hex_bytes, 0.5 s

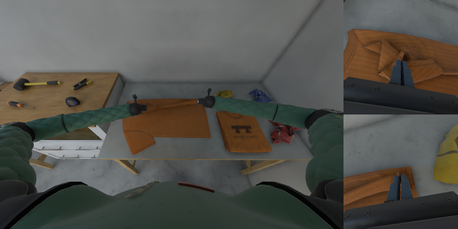R 258 717 682, 0 71 71, 100 0 0, 5. L -237 713 612, 0 71 70, 100 0 0, 3. Base. Head 0 53. Camera 1553, 0 80 60, 100 0 0

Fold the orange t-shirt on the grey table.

7FA8017FD800800800C8C7F17EB7F47FD80D7FFDC2800800800800800
